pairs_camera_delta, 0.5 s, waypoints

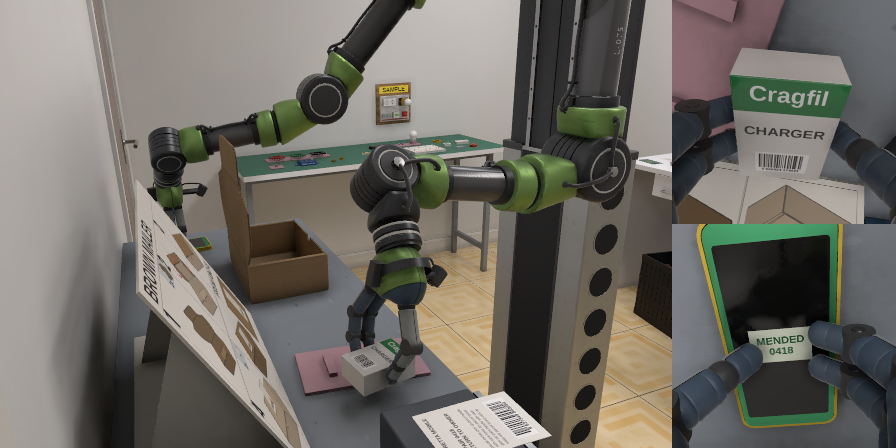R -376 39 1243, 3 95 32, 42 27 -87, 27, tips 0 -22 144, 12 23 145, -12 22 145. L 55 175 690, -19 96 19, 49 27 -83, 49, tips 0 33 145, 12 -33 146, -12 -33 146. Base. Camera 1376, -4 -95 -32

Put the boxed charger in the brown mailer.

R: position x=+0 y=-9 z=-1 rotation rx=+0.1 ry=+0.0 rz=+0.1 grip=+63 thumb thumb_x=+0 thumb_y=-32 thumb_z=+1 index index_x=+0 index_y=+30 index_z=+1 middle middle_x=+0 middle_y=+31 middle_z=+1 | L: position x=+1 y=-1 z=+1 grip=-15 thumb thumb_x=+0 thumb_y=-24 thumb_z=-7 index index_x=+0 index_y=+20 index_z=-5 middle middle_x=+0 middle_y=+20 middle_z=-5 | base forward=+0 left=+0 turn_left=+0.0
